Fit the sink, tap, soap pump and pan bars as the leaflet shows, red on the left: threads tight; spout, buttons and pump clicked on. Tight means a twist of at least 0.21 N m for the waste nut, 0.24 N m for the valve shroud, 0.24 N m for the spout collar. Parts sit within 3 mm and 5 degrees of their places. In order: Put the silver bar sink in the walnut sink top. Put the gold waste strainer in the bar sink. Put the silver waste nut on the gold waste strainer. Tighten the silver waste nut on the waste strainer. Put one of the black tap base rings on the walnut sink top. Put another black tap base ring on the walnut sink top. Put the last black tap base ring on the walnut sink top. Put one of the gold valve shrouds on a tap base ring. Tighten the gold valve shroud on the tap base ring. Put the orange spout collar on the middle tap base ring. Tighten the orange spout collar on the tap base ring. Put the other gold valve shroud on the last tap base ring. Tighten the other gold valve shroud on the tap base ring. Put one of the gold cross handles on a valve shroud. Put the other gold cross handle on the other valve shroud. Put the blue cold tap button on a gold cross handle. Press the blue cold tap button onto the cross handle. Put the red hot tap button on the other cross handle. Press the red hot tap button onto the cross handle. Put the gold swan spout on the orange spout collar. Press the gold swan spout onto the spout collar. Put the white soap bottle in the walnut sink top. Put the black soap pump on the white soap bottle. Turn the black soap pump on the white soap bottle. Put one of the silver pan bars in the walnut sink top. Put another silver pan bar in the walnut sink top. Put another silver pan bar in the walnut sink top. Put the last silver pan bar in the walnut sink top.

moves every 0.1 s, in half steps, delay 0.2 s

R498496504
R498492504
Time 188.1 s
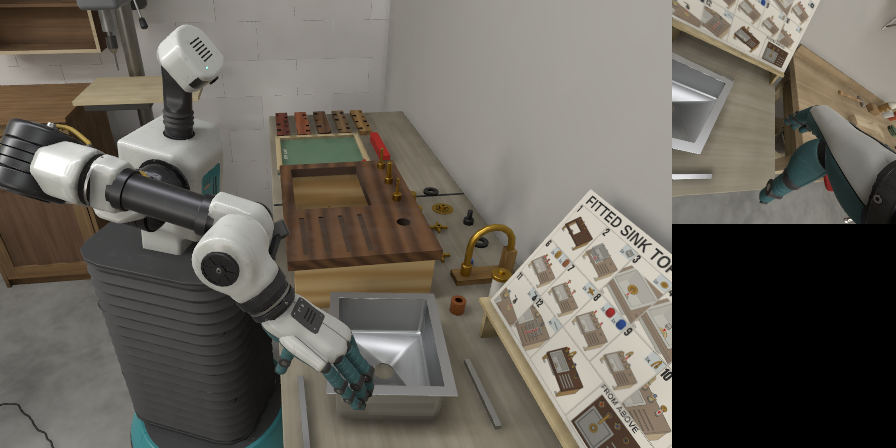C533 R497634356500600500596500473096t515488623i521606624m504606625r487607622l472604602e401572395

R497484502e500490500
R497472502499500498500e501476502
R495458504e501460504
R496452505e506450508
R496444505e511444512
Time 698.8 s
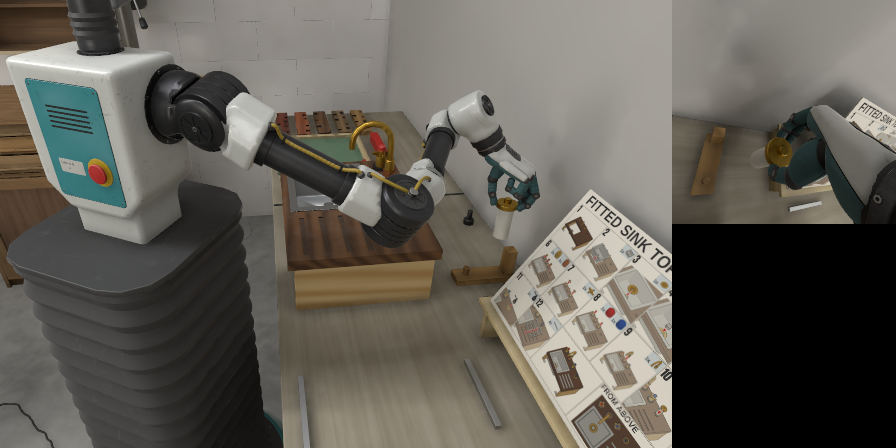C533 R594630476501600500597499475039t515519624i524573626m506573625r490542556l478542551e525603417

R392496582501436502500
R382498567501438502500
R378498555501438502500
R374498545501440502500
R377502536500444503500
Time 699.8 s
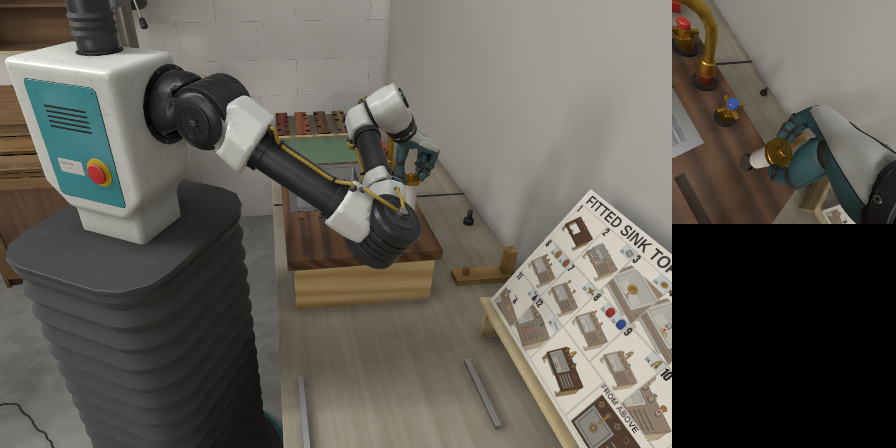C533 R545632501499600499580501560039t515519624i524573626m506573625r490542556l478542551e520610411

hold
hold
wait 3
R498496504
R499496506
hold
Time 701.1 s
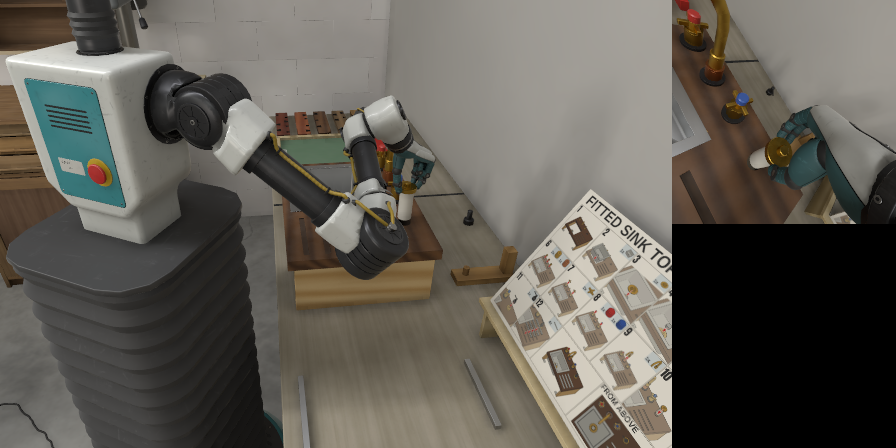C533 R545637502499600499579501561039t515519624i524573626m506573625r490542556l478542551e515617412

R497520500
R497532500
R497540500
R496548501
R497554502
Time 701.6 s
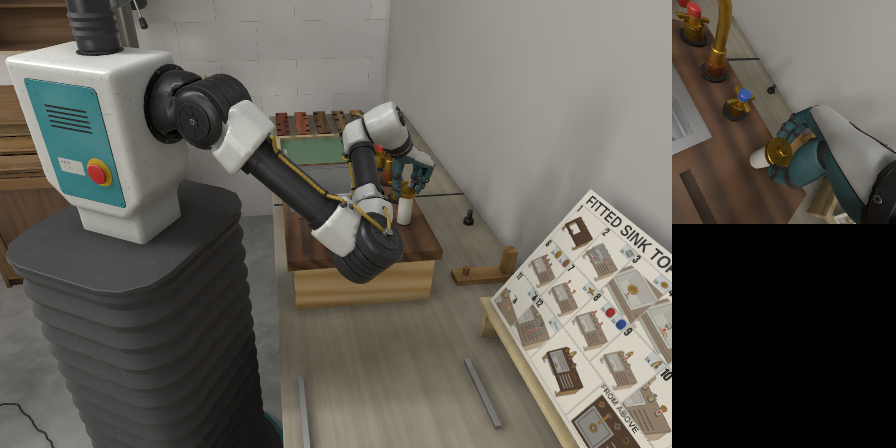C533 R545641502499600499579501561039t515519624i524573626m506573625r490542556l478542551e513620412

R497558502
R498556501
R498544501
R498532501
R498516501
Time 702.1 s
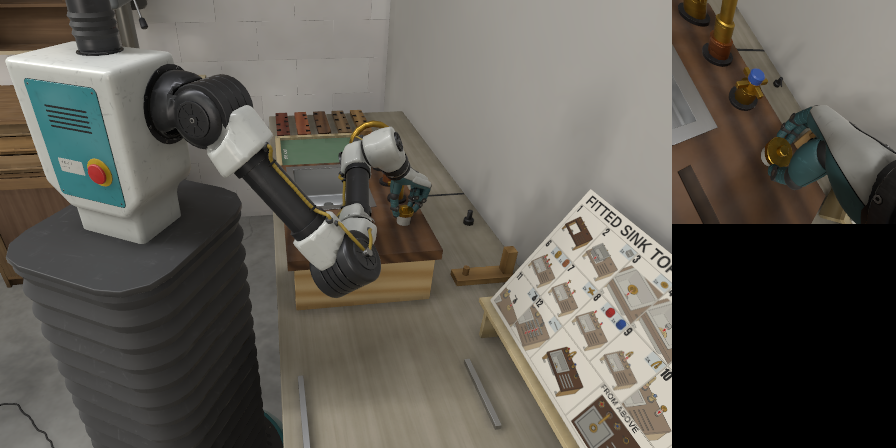C533 R544655502499600499579501561039t515519624i524573626m506573625r490542556l478542551e504629413

Rt500515497r500501499
hold
hold
R498498501t500507499i500497499m500496499
R498494501t501500500i500501500m500499500
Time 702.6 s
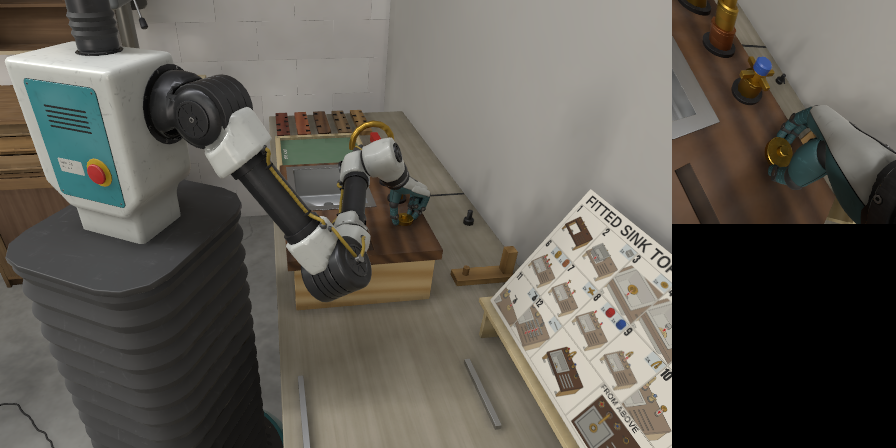C533 R544659502499600500579501561039t515519624i524573626m506573625r490543556l478542551e501631413

R498488501t500498500i500502500m500502500
R497480502t500496500i500504500m500504500r500499500
R497466502t500493500i500509500m500509500r500498502l500499501
R498452504t500495500i500507500m500507500r500499504l501497503
R498428514500498500500t500498500i500504500r500499504l500499504
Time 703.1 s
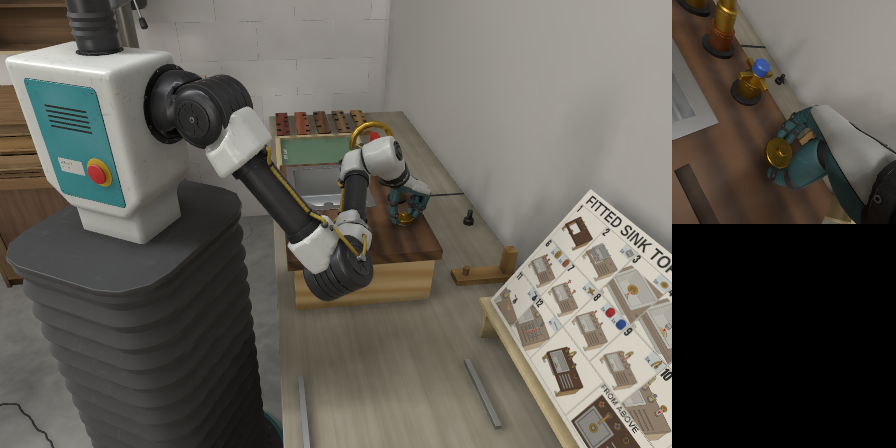C533 R545658502499600499579501561044t515516625i524575625m506575625r490543556l478542551e502630413

R497410530500494500500t500501500r500499507l500499503
R496410561500488497500r500499505l500500502
R496430591499484498500r500500504l501499504
R492460612500480500500r500500502l501499504
R493480613500480500500r500500502
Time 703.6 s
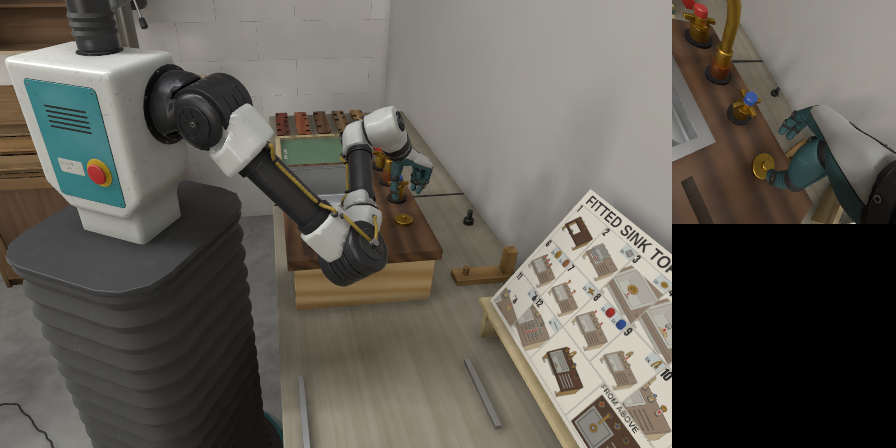C533 R545641507500600500577500564055t515512625i524582625m506582626r490540563l478540555e507628422

R494494588500482497500
R496498558500488497500
R498500527
hold
hold
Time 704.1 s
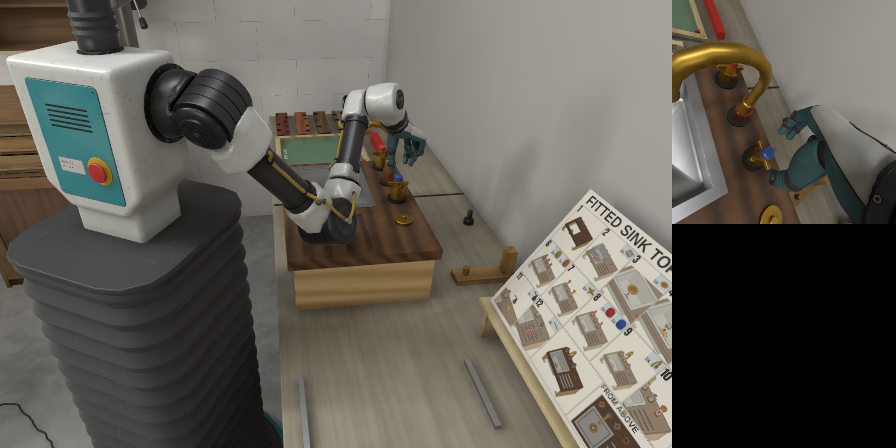C533 R543636531500600499566500575054t515512625i524582625m506582626r490540566l479539559e496632454

hold
hold
hold
hold
R496496495
hold
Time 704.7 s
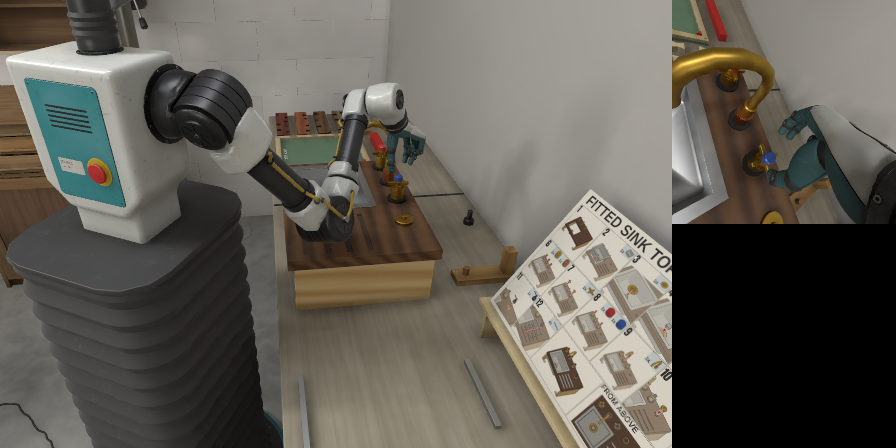C533 R543637532500600500566500575054t515512625i524582625m506582626r490540566l479539559e495632455

hold
hold
hold
R497516500t500505500i500495500m500495500
R497534500
R497546500i500495500m500495500
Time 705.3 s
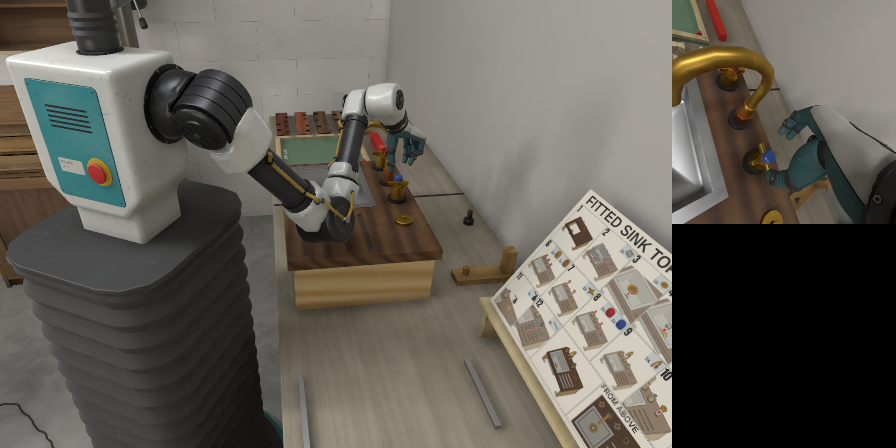C533 R543636531500600500566500575054t515512625i524582625m506582626r490540566l479539559e495632455

R497540500t500504500i500495500m500495500
R496536498t500501500i500499500m500499500
R496526498t500507499i500497499m500497499r500500499l500501499
R497514500t500502500i500498500r499500500l500500501
Rt500507499i499495500m500495499r500500499l500500499
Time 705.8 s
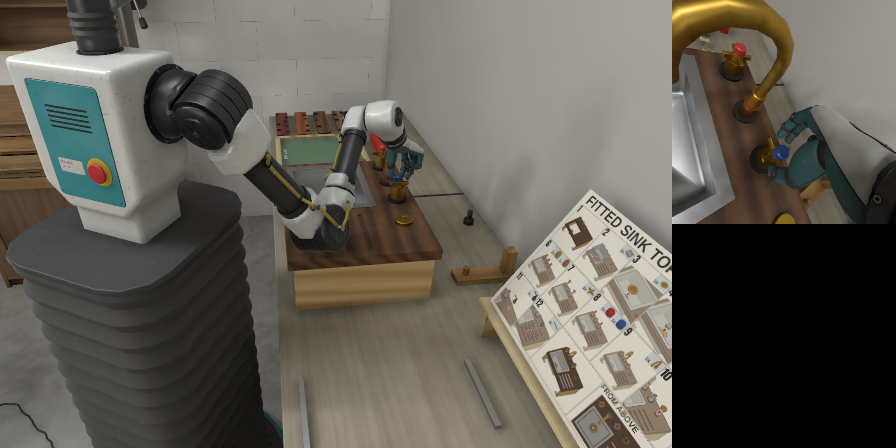C533 R543647531500600500566500575041t515518625i524575625m506575626r490540566l479539559e492635451

Rt500499500i500500501m500500501r500500501l500500501
Ri500501500m500501501
hold
Rt500504501i500494500m500495500
Rt500504500i500495500
Rt500505500i500495500m500494500
Rt500505500i500494500m500495500
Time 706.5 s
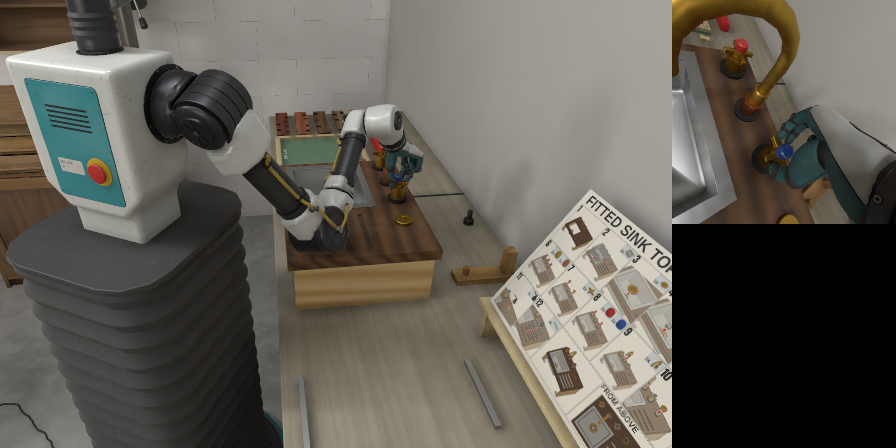C533 R543649531500600500566500575035t515522624i524571626m506572626r490540566l478539560e492636451

Rm500494500
Rt500501499i500499499m500499499
Rt500505498i500498498m500497498r500500499l501500499
Rt501510497i499496498m500496497r500500497l501500497
Rt501512497i499495499m500495498
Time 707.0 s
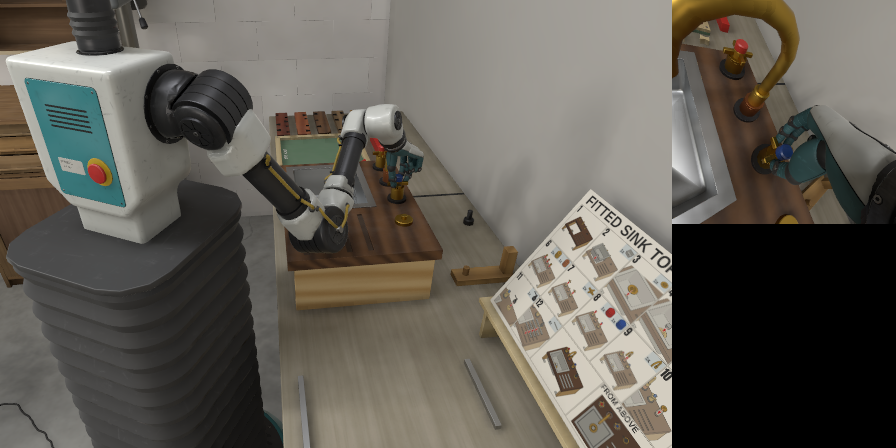C533 R543648531500600500566500575025t515526625i524566626m506566626r490540566l478539560e492636451

Ri499495499r500500497l501500497
Rr500500497l501500497
Rt500510498r500500497
Rr500500497l500500498
Rr500500497l500500498
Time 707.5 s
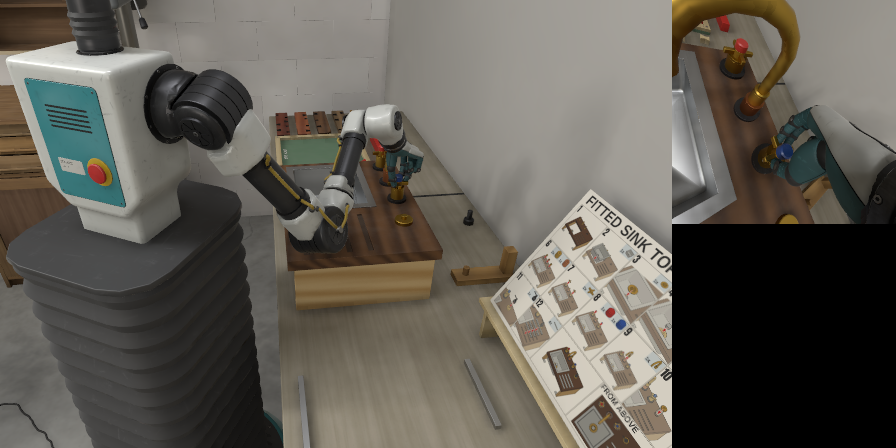C533 R543649531500600500566500575022t516528624i523565625m507565625r490540562l479539556e492636451

hold
R497494500500498500500t501509498r500501498l500501498
R497494500500496500500
R497494500500492500500
R497496500500490500500r500501499l500501499
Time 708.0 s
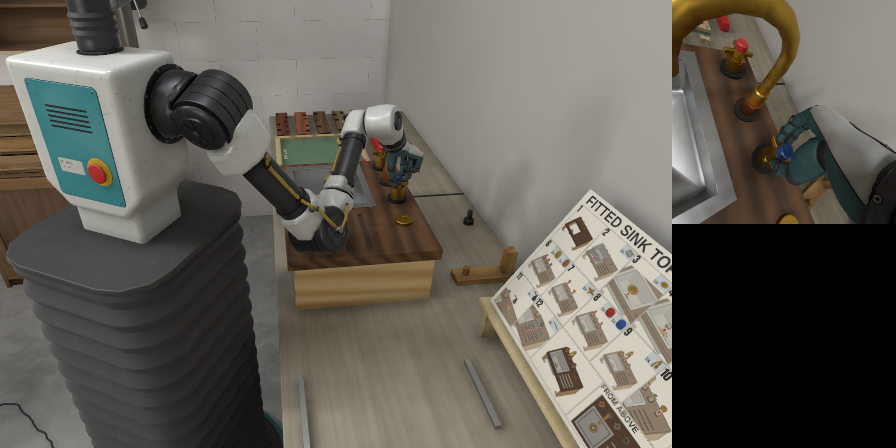C533 R543649531500600500566500575022t515528624i523565625m507565625r490540558l479540553e492636451

R497496500500490500500
hold
Ri500495499r499501499l500501500
hold
hold
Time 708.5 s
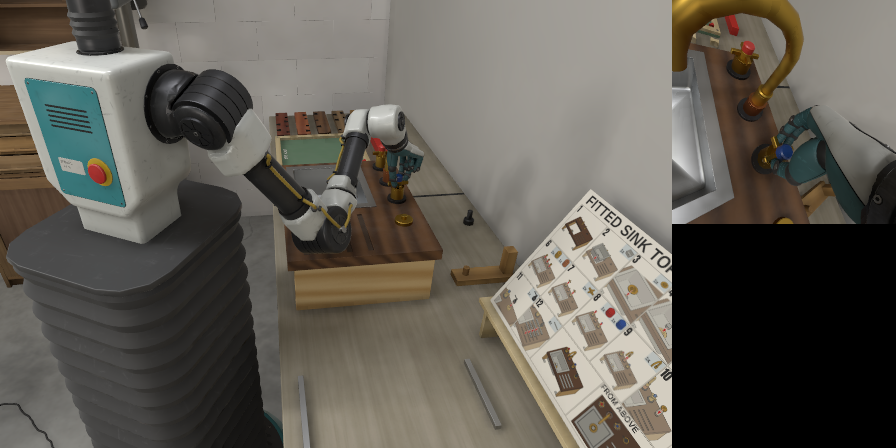C533 R543649531500600500561500579022t515528624i523565625m507565625r490541557l478541551e493635450

Rt501505499i500498499m499497499
Rt500501500i499500500m500499500r501500500
Rt500498500i500502500m500502500
Rt500496500i500504500m500505500
Rt500496500i500505500m500505500l500499500
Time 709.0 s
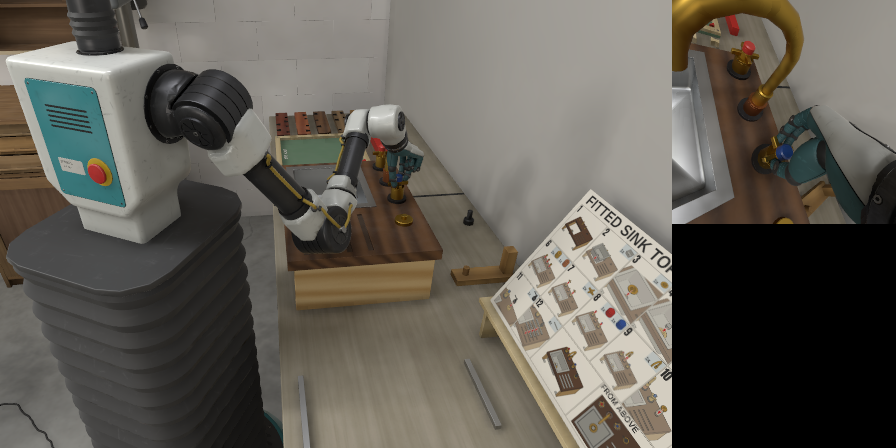C533 R543649531500600500561500579024t515527624i523566625m507566625r490542557l478542551e493635450

Rm500504500r500499501
Rt500498500i500502500r499499504l501498503
Ri501501500l501497504
Rt500499500m500501500l501499505
R497494500r500499505l500500504
